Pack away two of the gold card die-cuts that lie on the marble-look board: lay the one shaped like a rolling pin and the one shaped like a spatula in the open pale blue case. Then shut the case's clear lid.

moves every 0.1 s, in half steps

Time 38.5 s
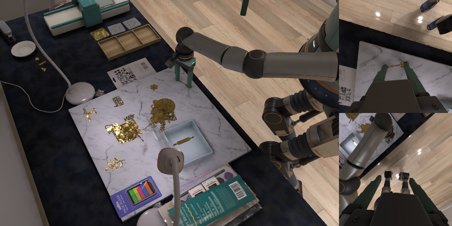C552 R560650473499600500524500597080e607604526 L513738469500600499582499442049e566666423

L507506505502462501500
L508508503500462500500
L509508505500462500500
L508508507502462501500
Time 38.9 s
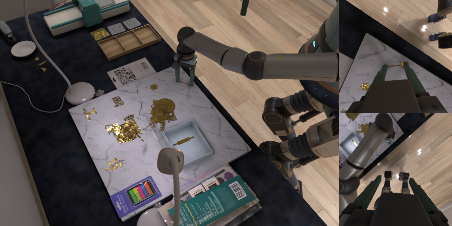C552 R561650473499600500524500597080e607604526 L515738470500600499594500467049e565666422

L507508505502462501500
L507506505503462499500
L507506505500462500500
L505506504500462500500
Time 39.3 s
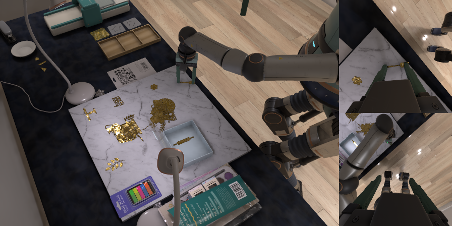C552 R560650473499600500524500597080e607604526 L516738470500600499600500494048e565667421

L507508505502462501500
L507506505502460501500
L506506506500460500500
L506506506500462500500
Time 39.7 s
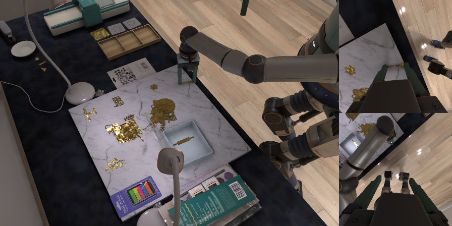C552 R560650473499600500524500597080e607604526 L517738471500600500597500522048e565667420

L506508506502462501500
L505508504502464501500
L505506504500464500500
L507506505500468500500
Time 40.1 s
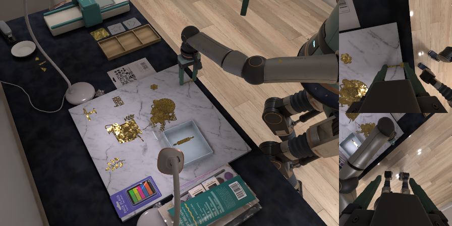C552 R561650473499600500524500597080e607604526 L518738471500600500588500548048e565668419

L505506504500474500500
L503508503500486500500
L501508503500494500500
hold
